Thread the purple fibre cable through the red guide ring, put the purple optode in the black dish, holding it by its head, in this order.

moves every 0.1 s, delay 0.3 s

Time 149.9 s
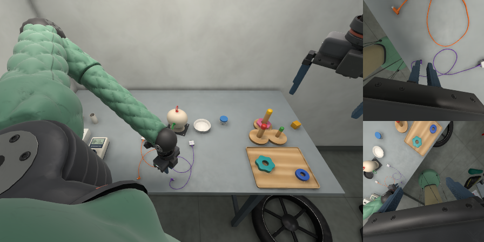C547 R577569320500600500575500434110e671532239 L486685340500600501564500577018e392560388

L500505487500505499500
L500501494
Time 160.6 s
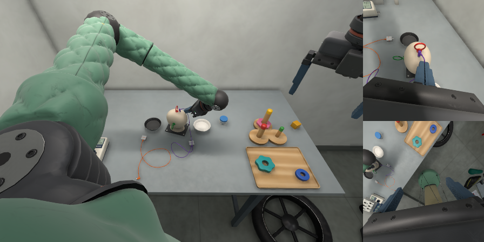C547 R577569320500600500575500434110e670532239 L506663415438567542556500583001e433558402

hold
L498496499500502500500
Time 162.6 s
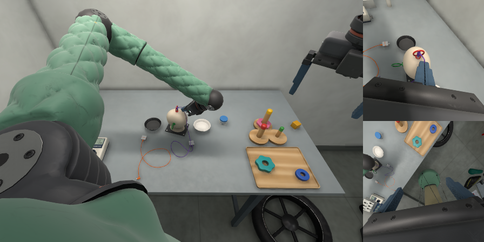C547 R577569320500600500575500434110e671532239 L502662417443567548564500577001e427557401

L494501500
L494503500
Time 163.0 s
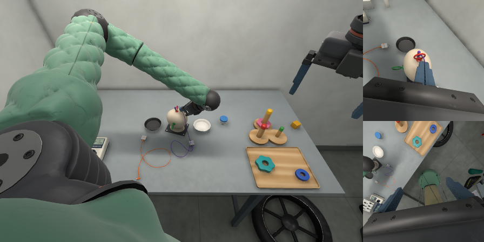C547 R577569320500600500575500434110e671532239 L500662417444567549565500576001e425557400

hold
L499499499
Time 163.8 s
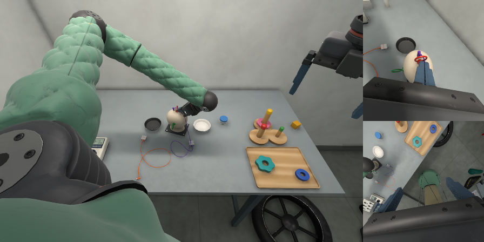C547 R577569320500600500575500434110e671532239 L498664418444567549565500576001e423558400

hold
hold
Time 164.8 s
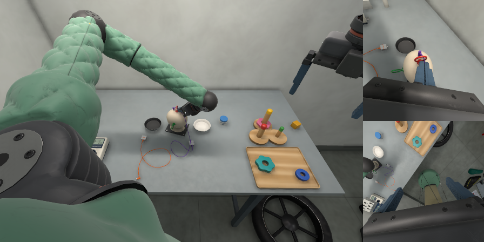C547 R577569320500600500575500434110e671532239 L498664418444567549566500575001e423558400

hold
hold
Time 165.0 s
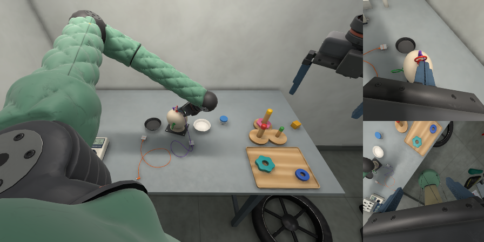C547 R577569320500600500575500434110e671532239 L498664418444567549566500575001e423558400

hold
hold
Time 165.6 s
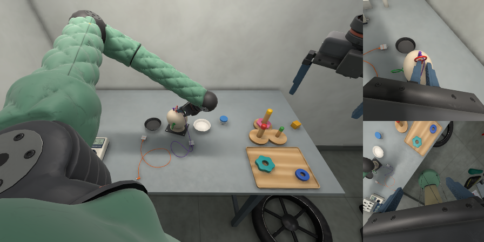C547 R577569320500600500575500434110e671532239 L498664418444567549566500575013e423558400

L505485496494496494500
L504480497493495493500e489493497
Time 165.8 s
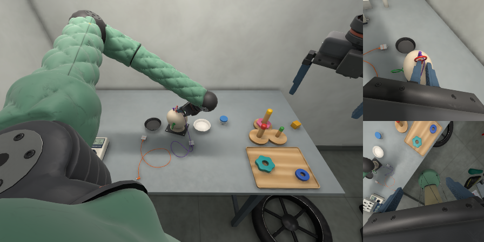C547 R577569320500600500575500434110e671532239 L498664418444567549566500575013e423558400

L501478498492494492500e487491496
L498480500491493491500
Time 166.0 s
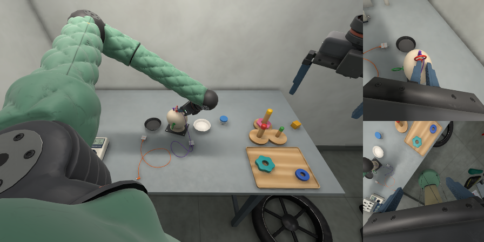C547 R577569320500600500575500434110e671532239 L499663418445570546565500576013e422557400

L493486501490493490500
L488494502489492489500
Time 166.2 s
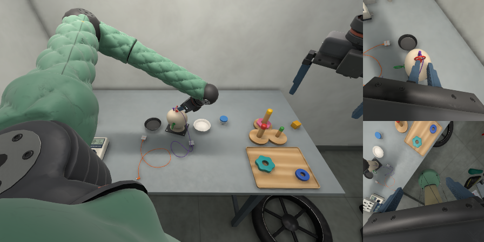C547 R577568320500600500575500434110e671532238 L500659417447575541562501579019e418555399

L486498503489492489500
L486499503490493489500
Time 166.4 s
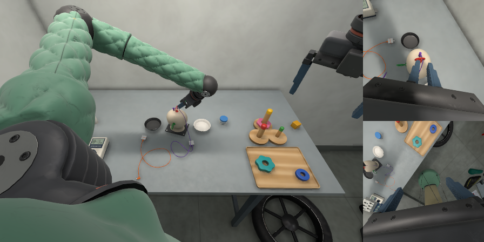C547 R577569320500600500575500434110e671532239 L499654418452582531557502582019e410554396

L486500502490492489500
L488502502490492489500
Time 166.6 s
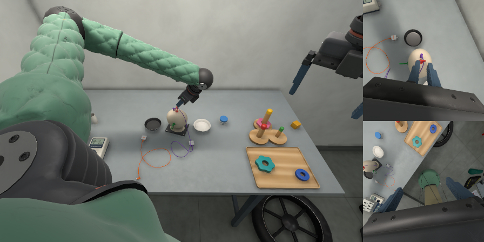C547 R577569320500600500575500434110e671532239 L497654418456586524553504584019e406554395

L492508501490493490500
L497513499492494492500
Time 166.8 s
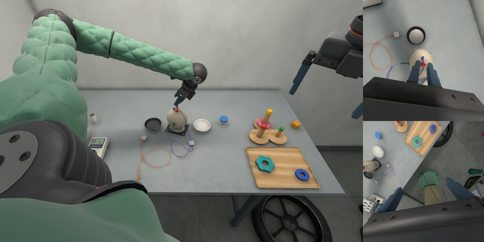C547 R577569320500600500575500434110e671532238 L495654419462591515549507587019e400555392

L500513499494496494500
L501511499496497496500
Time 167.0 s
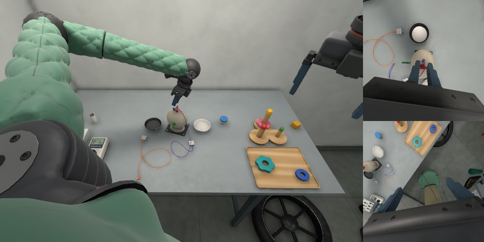C547 R577569320500600500575500434110e671532238 L492655420469595505545510589019e394556389

hold
L500500498
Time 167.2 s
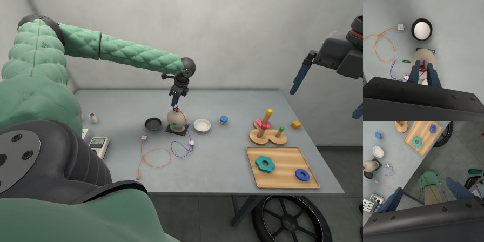C547 R577569320500600500575500434110e672532238 L491658420475597498541513590019e392558388

hold
hold
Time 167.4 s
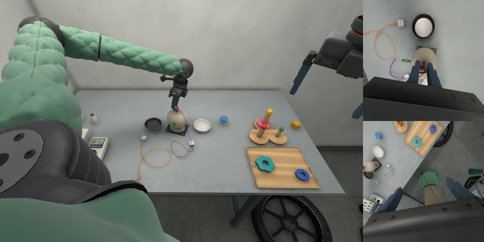C547 R577569320500600500575500434110e671532238 L491661420478597494540515591019e392559388

hold
hold
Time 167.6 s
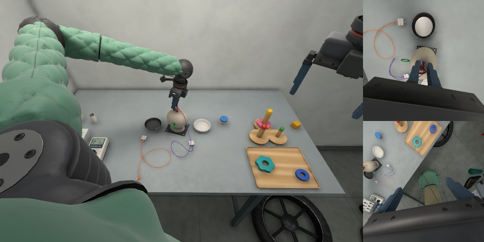C547 R577569320500600500575500434110e671532238 L491661420478597494539515591019e391559387

hold
L501498499
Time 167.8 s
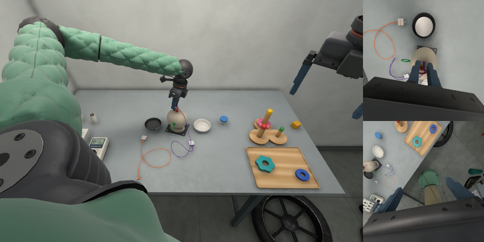C547 R577569320500600500575500434110e671532238 L491661420478597494539515591019e391559388

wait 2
L500498498
hold
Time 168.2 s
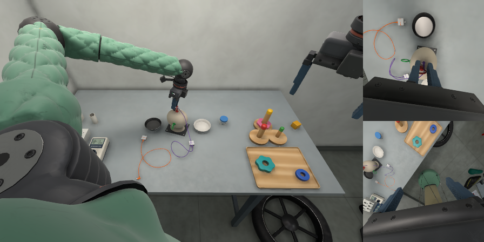C547 R577569320500600500575500434110e671532238 L491661420478597494539515591019e392559388

L500499498
L499501498
L498504498e508499505
L498506498
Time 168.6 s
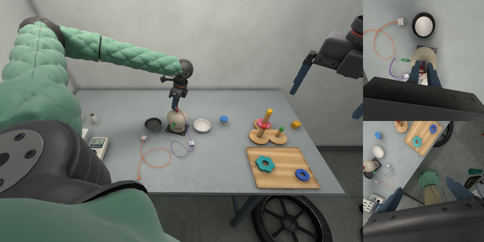C547 R577569320500600500575500434110e671532238 L492661420478597494539515591019e392559388

L498505498
L498504498
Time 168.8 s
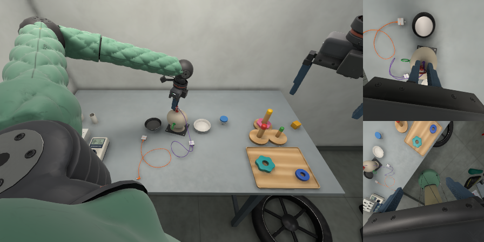C547 R577569320500600500575500434110e671532238 L491661420478597494539515591019e392559388

L498502499
hold
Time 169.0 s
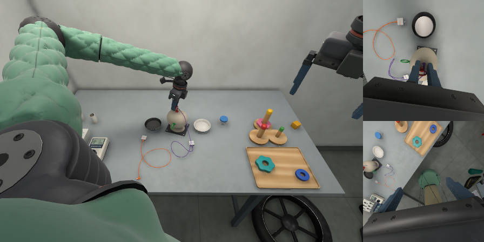C547 R577569320500600500575500434110e671532238 L491663420478597494539515591019e392559388

L500498498
L500498498500500500495
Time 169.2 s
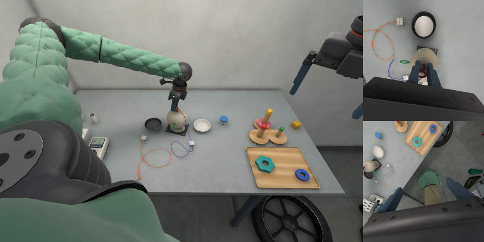C547 R577569320500600500575500434110e671532238 L491664420478597494539515591019e392559388

hold
hold
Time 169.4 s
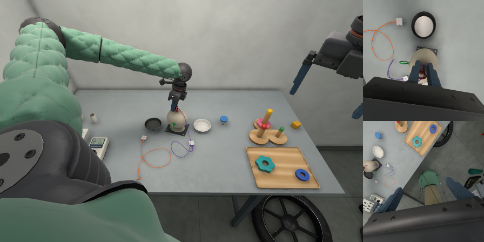C547 R577569320500600500575500434110e671532238 L490665420478597494539515591019e392559388

hold
L500498498500500500496
hold
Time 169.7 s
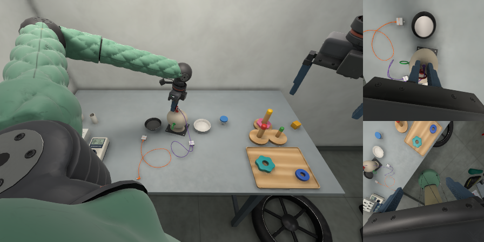C547 R577569320500600500575500434110e671532238 L490665420478597494539515591018e392559388

L500498499500500500497
hold
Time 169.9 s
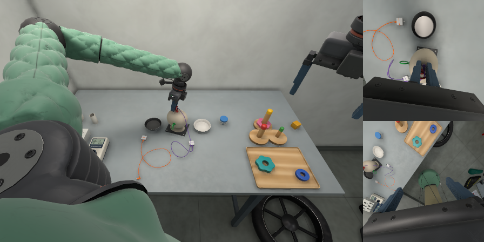C547 R577569320500600500575500434110e671532238 L490665420478597494539515591014e392559388

hold
hold
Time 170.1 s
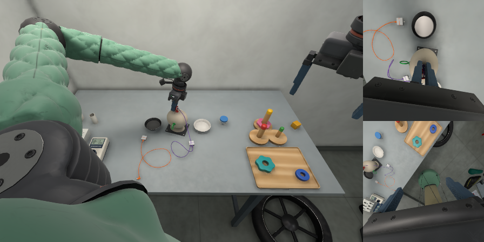C547 R577569320500600500575500434110e671532238 L490665420478597493539515591009e392559388

L500498498500500500497
L497497499500500499500
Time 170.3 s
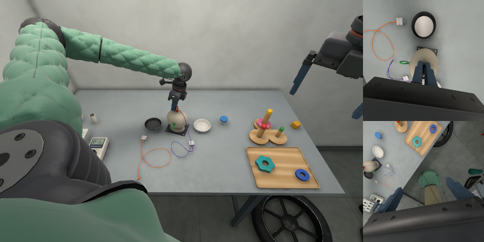C547 R577569320500600500575500434110e671532238 L490665420478597493539515591007e392559388

L492496501500500498500
L484495504500499497500
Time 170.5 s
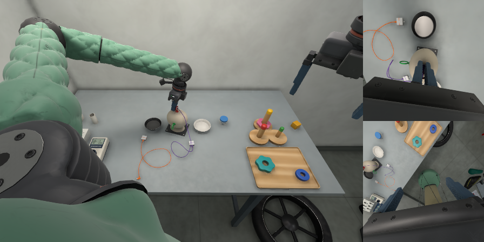C547 R577569320500600500575500434110e671532238 L490665420478597493539515591007e392559388

L476494506499498495500
L471495507498498494500
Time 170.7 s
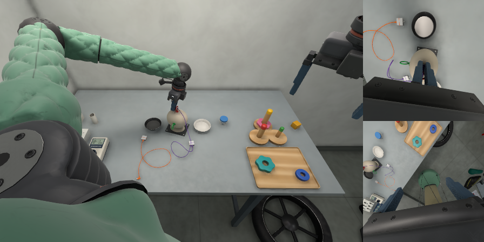C547 R577569320500600500575500434110e671532238 L489665420479598493539515591007e391559387

L469497507498498493500
L467502505499497492500
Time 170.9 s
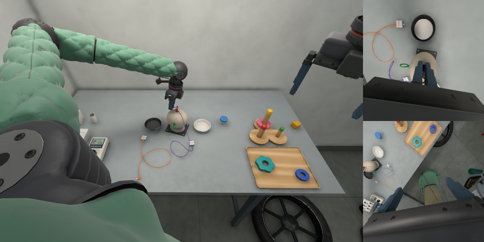C547 R577569320500600500575500434110e671532238 L485664422482598493539514591007e387559385

L467507503499496490500
L467513501498496489500
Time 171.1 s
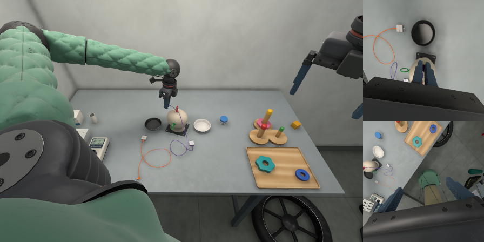C547 R577569320500600500575500434110e671532238 L479663424486599491539514591007e381560381

L468519498497496489500
L469524496497496489500
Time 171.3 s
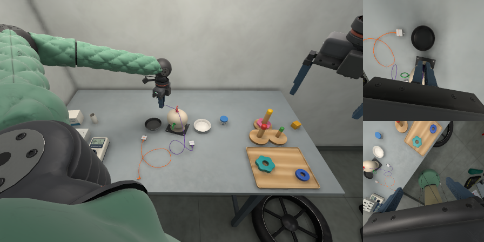C547 R577569320500600500575500434110e672532238 L473664425493599490537512592007e374561376

L472525495498496488500
L476528495498496488500
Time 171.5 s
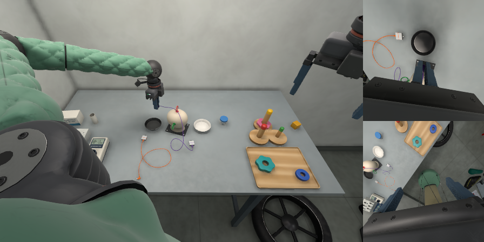C547 R578569320500600500575500434110e672532238 L464669425503599487535511593007e365562369

L484531495498496487500
L492529497498496489500
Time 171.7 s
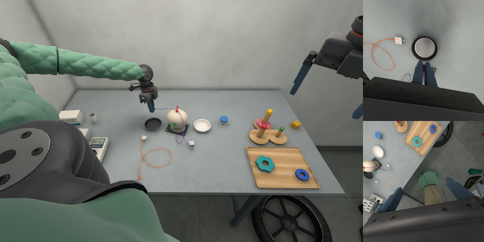C547 R578569320500600500575500434110e672532238 L459674425510598485533511594007e363562367

L498523498498497492500
L501514498499498495500
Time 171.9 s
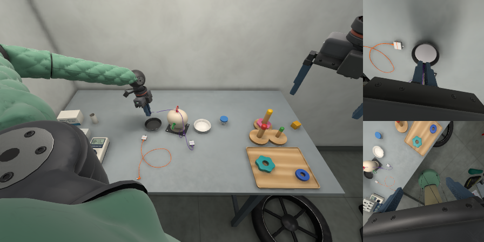C547 R578569320500600500575500434110e672532238 L455680424519597484532509594007e360563363

L502505498
hold
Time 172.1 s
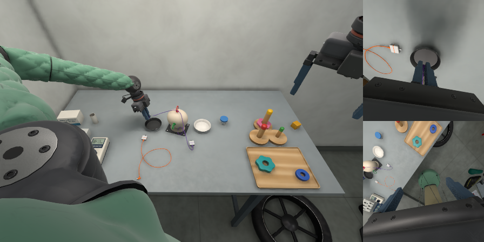C547 R578569320500600500575500434110e672532238 L453687424527595483530509595007e359563363

L500497498
hold
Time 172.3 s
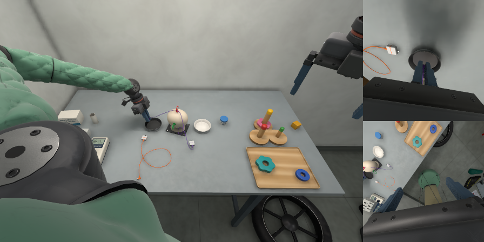C547 R578569320500600500575500434110e672533238 L454690423530594483529509595007e360564363

L500498499
hold
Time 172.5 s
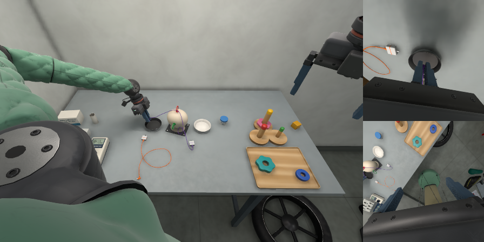C547 R578569320500600500575500434110e672532238 L454690423530594483529508595007e360564363

L500503499
L500508499
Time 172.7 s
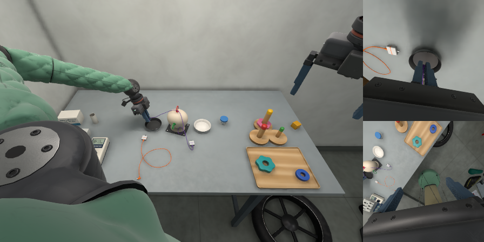C547 R578569320500600500575500434110e672532238 L454690424530594483529508595007e360564363

L500513499
L500515498
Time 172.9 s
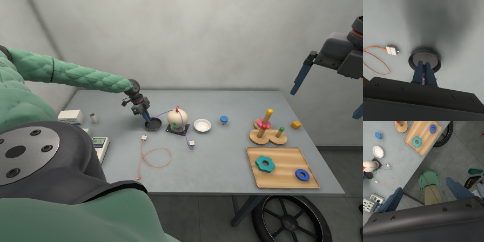C547 R578569320500600500575500434110e672532238 L454690424530594483529508595007e361564364

L500512498
L500506498
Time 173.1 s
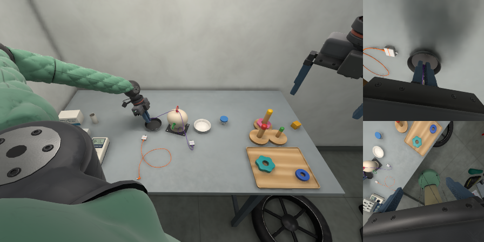C547 R578569320500600500575500434110e672532238 L454693424530594483529508595007e362564365

L500502499
hold
